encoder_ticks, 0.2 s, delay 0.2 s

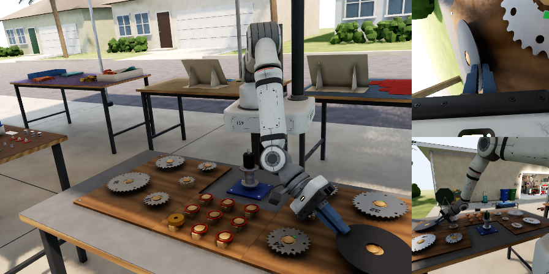R joints -20 65 82 110 38 -53, 718 370 36, 37 74 -55, -25 -49 -83, 6. Torso joints 577. Base. Camera 1446 383 514, -86 -40 -32, -39 92 -9
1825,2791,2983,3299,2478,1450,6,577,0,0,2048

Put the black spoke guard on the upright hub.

1846,2806,3015,3440,2659,1309,0,578,0,0,2048
